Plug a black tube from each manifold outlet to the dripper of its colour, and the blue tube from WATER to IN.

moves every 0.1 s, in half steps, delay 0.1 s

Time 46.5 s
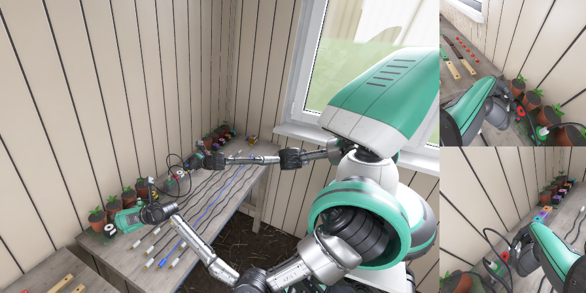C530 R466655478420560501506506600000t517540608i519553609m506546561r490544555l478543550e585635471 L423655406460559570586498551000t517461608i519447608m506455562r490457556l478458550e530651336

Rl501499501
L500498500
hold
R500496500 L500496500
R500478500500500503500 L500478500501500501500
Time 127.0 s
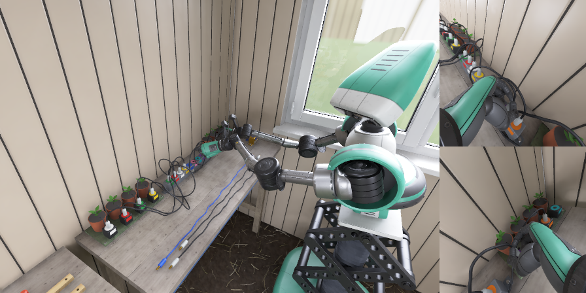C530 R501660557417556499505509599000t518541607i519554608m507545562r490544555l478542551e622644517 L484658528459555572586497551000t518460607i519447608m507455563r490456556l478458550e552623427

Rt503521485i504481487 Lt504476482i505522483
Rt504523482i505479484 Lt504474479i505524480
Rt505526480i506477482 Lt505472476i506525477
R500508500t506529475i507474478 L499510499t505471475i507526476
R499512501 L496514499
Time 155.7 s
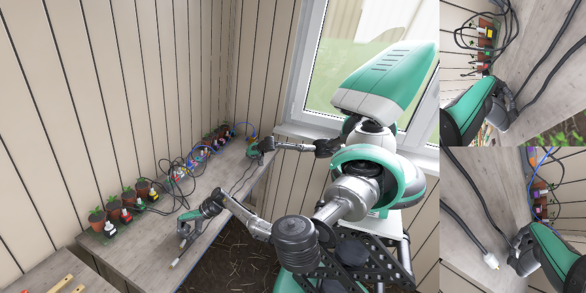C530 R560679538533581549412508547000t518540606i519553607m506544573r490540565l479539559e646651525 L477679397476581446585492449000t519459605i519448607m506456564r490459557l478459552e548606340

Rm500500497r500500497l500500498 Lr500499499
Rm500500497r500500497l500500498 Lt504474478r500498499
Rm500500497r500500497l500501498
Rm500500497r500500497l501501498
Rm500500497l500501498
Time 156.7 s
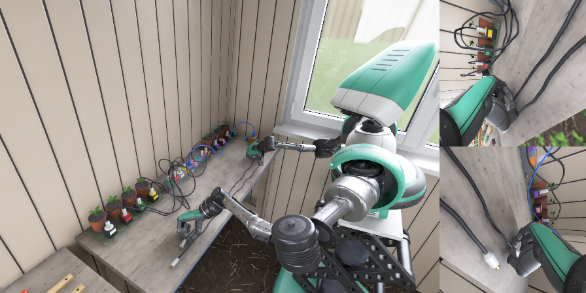C530 R560679538533581549412508547000t518541606i519553606m507545563r490541557l478542551e646651525 L477678397476581446585492449000t519459605i519448607m506455563r490457556l478458551e548606340

R501498501r500501499 L500492500
R501488501r500502499 L499482501
R503476500i506475479 L499472501t503476482i505523482m500500499
R501462499t505526478i506476480m500500499 L500462500t502480485i504520485m500499498r500499498l500499498
R501454499t504523482i505478484m500501498r500501499l500500499 L501456499t502483489i504517489m500499498
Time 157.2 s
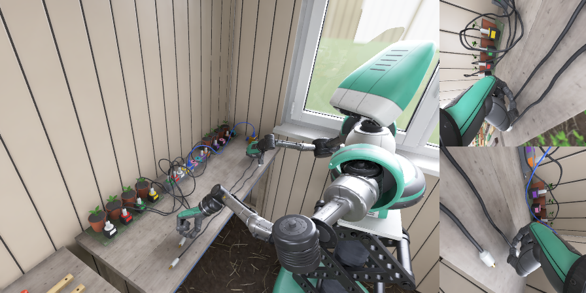C530 R560676538534581548412509547000t518542606i519553607m507545563r490543556l478542551e646651526 L477675397476581446585491449000t519459606i519448607m506455562r490457556l478458551e549605339

R500456500t503519486i504482488m500501498r500501498l500501498 L500456500t501486491i503514491
R501464501t502515489i503485491 L499466499m500501501r499500500l500500501
R501482501t502514490i503486492l500501500 L500482500r500500501
Rm500500501r500500501l500499501 L500492500
R500498500 Lm500500501l501501501
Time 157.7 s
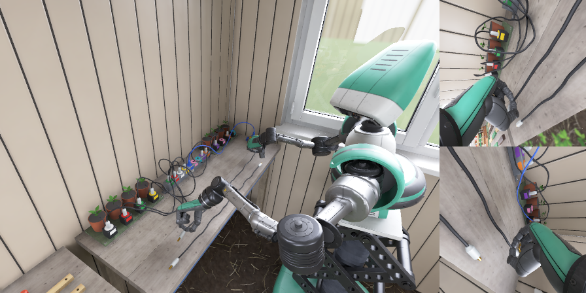C530 R560668538534581548412509547000t518541607i519553607m507546561r490544554l478543549e644649527 L477667397476581446585491449000t519460606i519449608m506455562r490456555l477457550e550603338

hold
R500500500
hold
Rm500499501
hold
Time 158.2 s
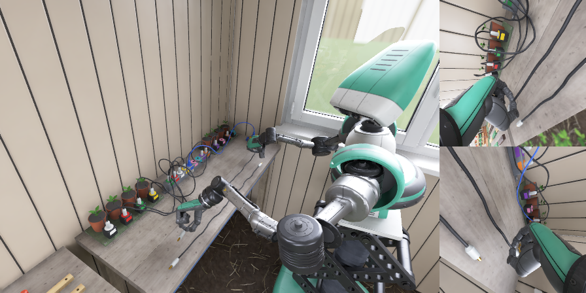C530 R560668538534581548412509547000t518541607i519553607m507546562r490544555l478542550e643649527 L477666397476581446585491449000t519460606i519449608m506455562r490456555l478458551e550603338

hold
hold
Rl501500501
hold
hold
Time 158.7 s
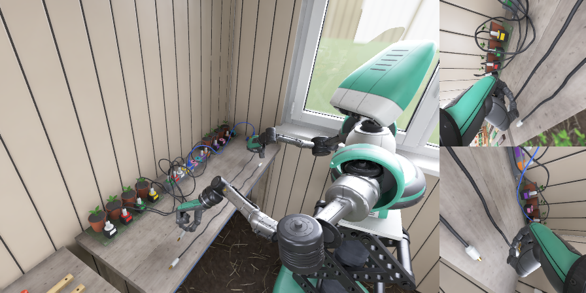C530 R560668538534581548412509547000t518541607i519553607m507545563r490544555l478542551e643649527 L477666397476581446585491449000t519460606i519449608m506455562r490456555l478458551e550603338

hold
R506480506498504507500e504494510 L508482511508496500500
R510460513494510514500 L517464526516492502500e500486497
R515440521490518521500t502516489i503485491r500499500 L523440541524488502500
R518430527487522527500t502515490i503487492 L530428551527484502500
R518426530487524529500 L530426557531482501500
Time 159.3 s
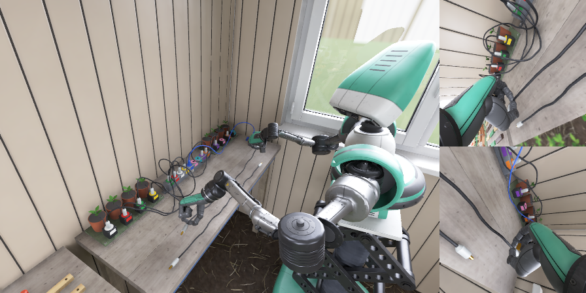C530 R562660541528586542416502554000t518540607i519552608m507545563r490543556l478542551e645648529 L480658403478587455588498453000t519460606i519449608m506455562r490456555l478458551e550600337

R515432530487524529500 L529432561532482502500t501484489i503515489
R509442533488524528500 L524440563532484502500t501485491i503514491
R505452537488522528500 L523448567532484502500
R502462540487522527500 L517456570532482502500
R498468541485524528500 L513464574531482503500i503514490
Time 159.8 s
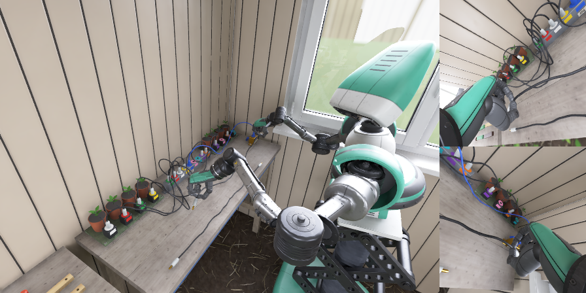C530 R564646548513595528428490569000t518540607i519552608m507545563r490543556l478542551e646647530 L486644418481595476594510467000t519460607i519449608m506455562r490456555l478458551e547599340

R494474542487524529500 L509474575531484503500
R491478545488524528500 L507480577532484502500e475498541
R492482547488524528500 L506486578532484502500
R489484546487524529500e500502497 L504488579532482502500
R488488548487522529500 L503494581532482502500
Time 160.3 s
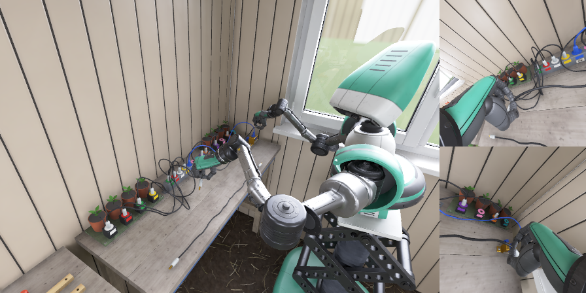C530 R562640559494599516448483584000t518540607i519552608m507545563r490543556l478542551e645648529 L489638438481598500597519485000t518460607i519449608m506455562r490456555l478458551e541599350

R486490549488522528500 L501494582532484505500
R485492548488524528500 L500496581532484505500
R485494548488524531500 L500496581532484502500
R485494548488524531500 L503494581532482502500
R486496549487524529500 L503494581534482503500e488512562
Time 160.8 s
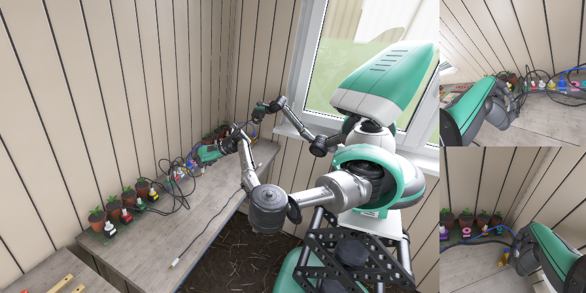C530 R557637571471595508471483594000t518540607i519552608m507545563r490543556l478542551e643649527 L489636460477594525597522506000t518460607i519449608m506455562r490456555l478458551e536603364

R484494549488524528500 L501494582532482505500
R484494549488524528500 L501494582532484505500
R484496546487522529500t502517488i503485490 L501496582532484502500t501483489i503515489
R484498549488522531500t502516489 L501498582532484502500t501485490i503514490
R484504549490524530500t502515490i503487492 L500506581534484503500e503520572
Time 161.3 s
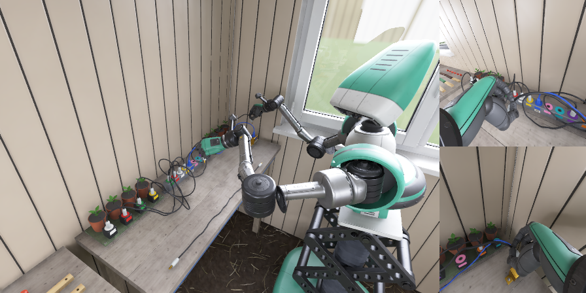C530 R552636583450586506495490599000t518540607i519552608m507545563r490543556l478542551e639649524 L489635482470583546594520527000t518460607i519449608m506455562r490456555l478458551e533607381

R482512548488524528500t502517488i503485490 L499518579532484505500t502482488i504516488e507522568
R478526546487524529500t503519486i504483488 L493534571531484503500t502479485i504519485r500501500
R475540546488524528500t503522483i504481485 L490550565528484503500t503477482i505521482
R475560541488520525500t503519486i504483488 L486566552524486502500t504474480i506523480
R475570535491518522500t503522483i504481485 L487572541520490503500t504472477i506525477
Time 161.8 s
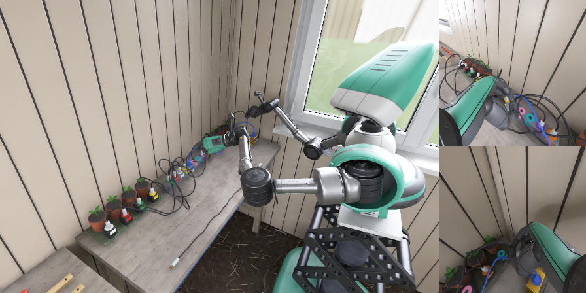C530 R546641596431572510516502599000t518541607i519552608m507545563r490543556l478542551e634650521 L488640502460568562589512544000t518460607i519449608m506455562r490457556l478458551e536614398

R480570525494514517500t504524481i505479483 L488564528516492502500t505471475i507526475e518530533
R483556517496510513500t505527478i506477480 L491548520513494502500e514520526
R491532508t505528475i506475477 L494526511
Rt504526479i505477481m500501499l500500499 Lt504474479i506524479r499499500
R501500499500502500500t504522483i505480485m500501498r499501498l500501498 Lt503478483i505521483m500499498r499499498l500499499
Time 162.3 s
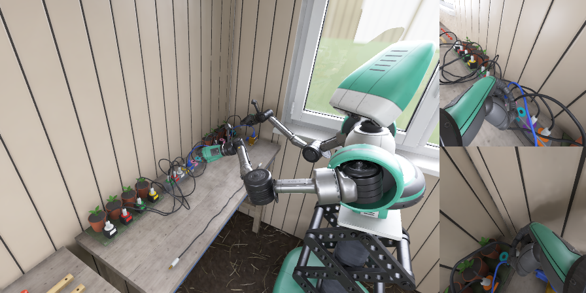C530 R541655602423562514526511596000t518541607i519553607m507545563r490543556l478542551e632651517 L485654510455559567586507551000t518459607i519448608m506455562r490457556l478458551e540622407

Rt503518487i504483489m500501498 Lt502481487i504518487
Rt502515490i503486491 Lt502484489i503515489
Rm500500501l500500501 Lm500501501r500500501
Rr500500501
Rm500499501l501499501 Ll501501501
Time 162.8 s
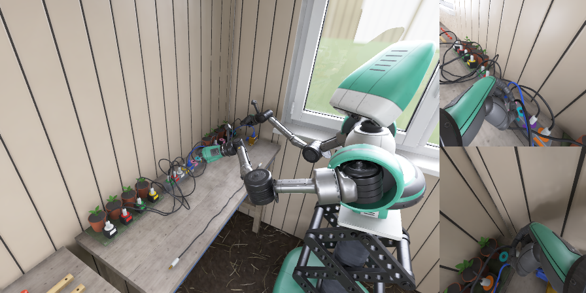C530 R541656602423562514527511596000t518541607i519552608m507546561r490544554l478543549e632651517 L485654510455559567586507551000t517460608i519448609m506454561r490456554l478457550e540622407

Lm500500501
hold
Rm500500501
hold
hold
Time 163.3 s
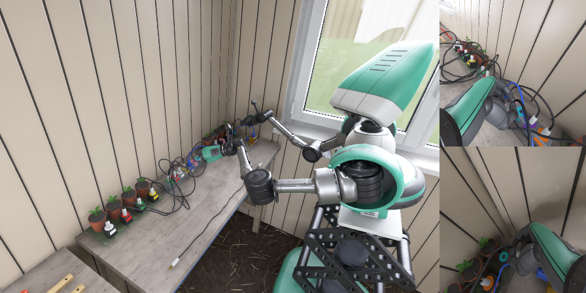C530 R541655602423562514527511596000t518541607i519552608m507545562r490544555l478542550e632651517 L485654510455559567586507551000t517460608i519448609m506455562r490456556l478458551e540622407

hold
hold
hold
R487500501500500503500 L493500510510500496500
R473500504500500506500 L485500522520498492500
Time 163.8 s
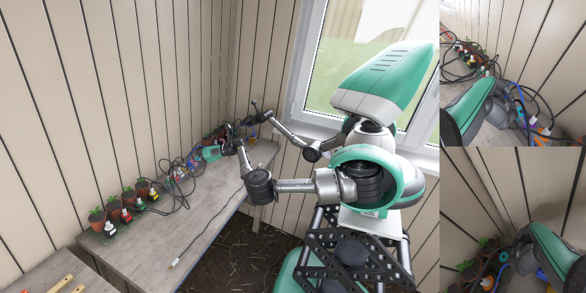C530 R541655602423562514527511596000t518541607i519552608m507545563r490544555l478542550e631651517 L485654510455559567586507551000t517460608i519448609m506455562r490456556l478458551e541622407

R460500502500500508500e487482512 L478500532526498489500
R459500504500500508500e491478520 L478500535527500488500
R463502505501502507500e488480517 L478498532528500489500t503482488i504517487
R467500504500502506500 L483500528526500489500t503480485i504519484
R477506502 L486506517516498493500t504477483i505521482
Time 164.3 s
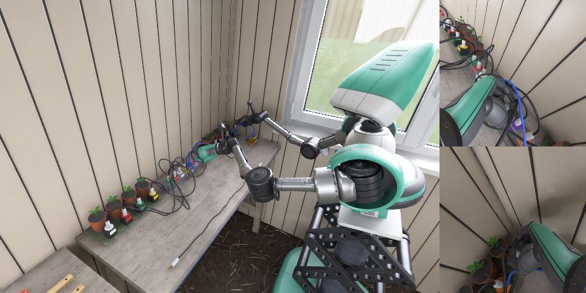C530 R532656603419557515526512596000t518541607i519553608m507545563r490544555l478542550e627647520 L479654518460546579585487551000t517460608i519448609m506455562r490456556l478458551e543623413

R489508503 L491510508t503481486i504518486
R497514503 L496512501t502484489i503515489
R499510501 L500512500
R500514500 L499514499
R500514500 L500514500
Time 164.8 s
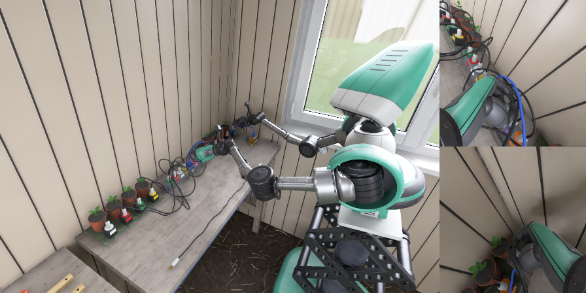C530 R529658604419557515527513595000t518541607i519553608m507545563r490544555l478542550e626646520 L478656520460543581584482551000t517460607i519448609m506455562r490456556l478458551e545624414

R500516500 L501516499t503482488i504516487
R500516500t502517488i503485490 L501518499t503480486i504519485
R500514500500500500500t503520486i504483488 Lt504477483i505521482
Rt504522483i505480485 Lt505475480i506523480
Rt504525480i505478482 Lt505473477i506525477
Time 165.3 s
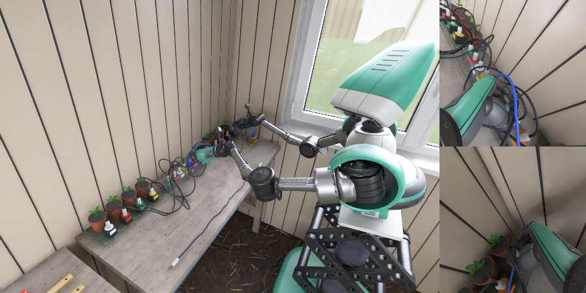C530 R530660604419556515526513596000t518541607i519552608m507545563r490544555l478542550e627646519 L478658520460543581584483551000t517460607i519449608m506455562r490456556l478458551e545625415

Rt505527478i506476480 Lt506471474i507526474
Rt505529475i506475477
hold
hold
hold
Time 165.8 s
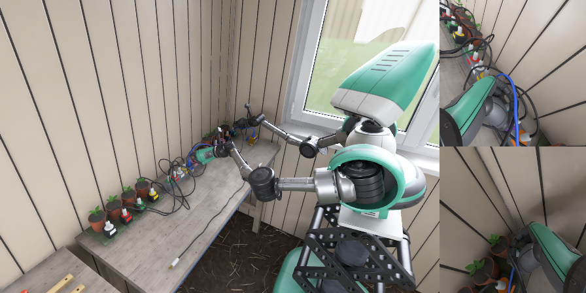C530 R530660604419556515526513596000t518541607i519553607m507545563r490544555l478542550e627646519 L478658520460543581584483551000t518459607i519448608m506455562r490456556l478458551e545625415

Ri506474477
hold
hold
hold
R499516501 L499516501
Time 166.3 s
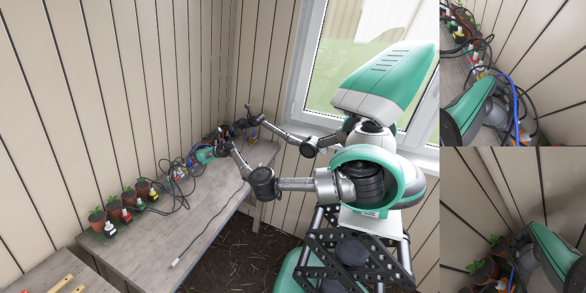C530 R530660604419556515526513596000t518541607i519553608m507545563r490544555l478542550e627646519 L478658520460543581584483551000t518459607i519448608m506455562r490456556l478458551e545625415

R496522501 L499522501
R494528503 L497528503
R493532504 L497534503
R494538506 L494538503499500499500
R494536506 L494542503
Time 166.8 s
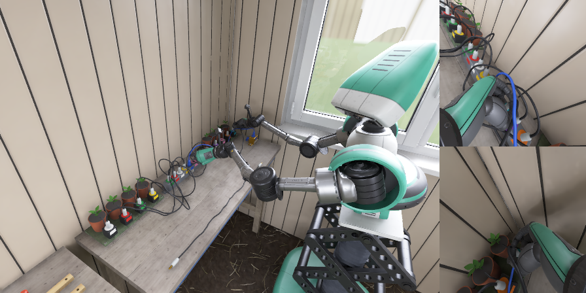C530 R529662604418556515526512596000t518541607i519553608m507545563r490544555l478542550e626646519 L478659520460542581585483550000t518459607i519448608m506455562r490456556l478458551e546626416

R494540506 L494544503t506472476i507527476
R494542506 L493540504t505472476
R494544506
hold
hold
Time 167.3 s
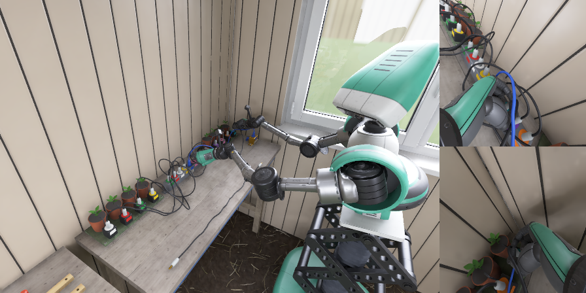C530 R529662604418555516526512596000t518541606i519553607m507545563r490544555l478542550e626645519 L478660520460541582585483550000t518459606i519448607m506455562r490456556l478458551e547626417

hold
hold
R494528506t504526479i505477481m500500501r500499501l500500501 L493528504t505474480i506524480m500500501r500501501l500500501e499498499
R494516506t501512491i502489491m500499505r500500503l501499503 L493516504t502488492i502511491m500501505r500502503l500500503
R494506506t500496499i499506499m500500506r500498508l501498507 L493506504t500504500i499494499m500502509r500501505l501502507
R497496503t499488501i498513501m500498508r500498506l501498505 L494498500t500511501i498487500m500500506r500501505l501502504
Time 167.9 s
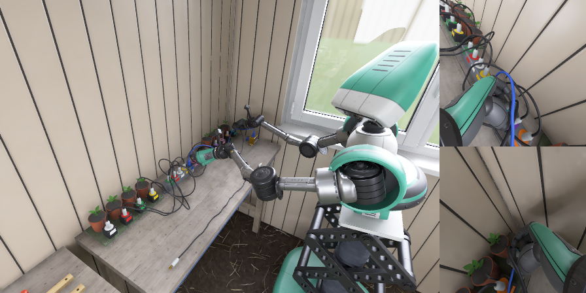C530 R529662604419556515526513596000t518540605i520553606m507544567r490542559l478540554e626646520 L478660521460543581585483550000t518461605i520447606m506456568r490458559l478459554e546625416

R511488500t499487502i497514502m499499507 L505496485t500513502i497486501m500500506l500501502
R530480493t499493502i499504502m500499504r500500502l500500502 L515492466t499507502i498493502m500500502r500500502l500500502
R551470484501498499500t500495500i500503500m500500502r500500502l500500502 L526490447t500505500i499492501m500500502r500500502e490530432
R564460471503494494500t499494500i499505500r500500502 L532486433497502500500t499505500i498490500m500500502r500500502e497544419
R569450456506490489500t499495500l500500501 L532472424494504500500r500500502l501500501e497538414
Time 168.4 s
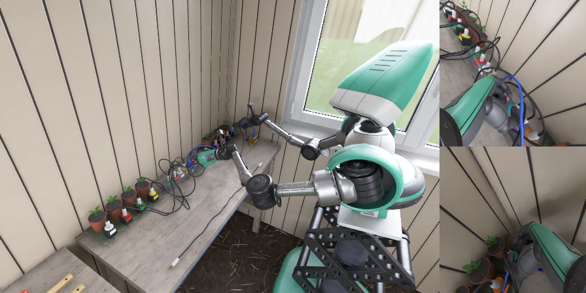C530 R536658602419557514526512596012t517527607i518565608m507543574r490541564l478539558e630649519 L481659513460543581584482551013t517473607i517432608m506456573r490459563l478460558e543628408

R563444442510486485500t500498500r500499501l501500501 L533458421489506500500i500499500e487510412
R555448433513480479500 L530444421483508500500t500501500i500503500l500500501
R547454430515476475500r500499501e552512511 L527438421479510498500i500504500r500501501l500501501
R537468434515476472500e544504516 L520440417473514498500i500502500
R527480438515474472500 L513450413469516497500r500501501
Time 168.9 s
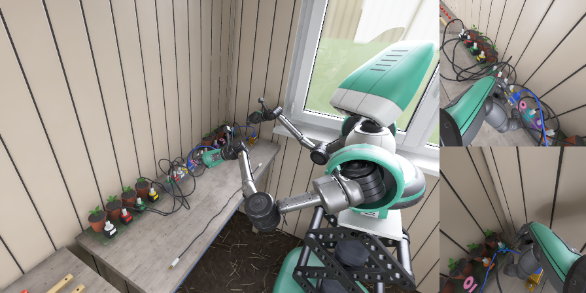C530 R550645587428569510512499599018t517524607i517570608m506543574r490540566l479539559e644655519 L489647493466554577587488547018t517477607i517429608m506456574r490459565l478461559e540630387

R517490442516474471500 L503466411466516497500
R512494446516474471500 L496478412463516497500
R508498448516474471500 L492490414463518497500e498456432
R508500451515474472500 L487496418465518495500
R505502451515476472500 L484502418466516497500
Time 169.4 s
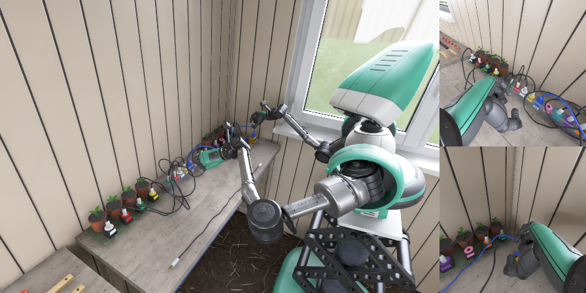C530 R555643572447585506486484598018t517524607i517570608m506543574r490540566l479539559e651654523 L489641468478577559594499535018t517476607i517430608m506456574r490460566l478461560e538617365

R504506452516476471500 L482504420465516498500
R502506451517476472500 L482506420463518497500
R502506453516474473500 L482508420465516495500
R502506453515474472500 L482508420466516497500
R502506456513476473500 L483506428468516498500
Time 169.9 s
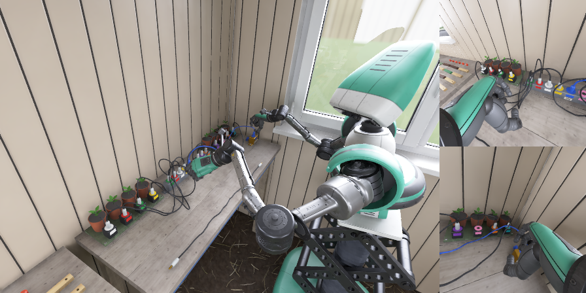C530 R556645560468594510460477589018t517524607i517570608m506543574r490540566l479539559e653652526 L484643447487593536598505520018t517476607i517430608m506456574r490460566l478461560e541611353

R501506472509486483500 L488504453479510498500
hold
L501502499
R501500501500500500500
hold
